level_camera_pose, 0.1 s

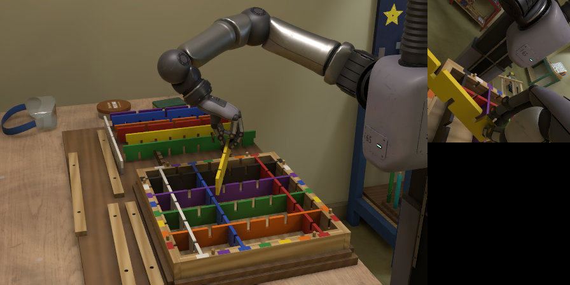R 30 497 1136, 8 100 -1, 98 -8 -16, 1, tips 13 32 104, 21 45 106, 6 46 105, -8 30 52. Base. Camera 636, 0 40 92, 100 0 0
R508624534508600499598492484001t500500500i500500500m500500500r500500500 B500500500

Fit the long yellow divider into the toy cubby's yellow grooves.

R515624518508600502599492513000t502520491i497491496m499490495
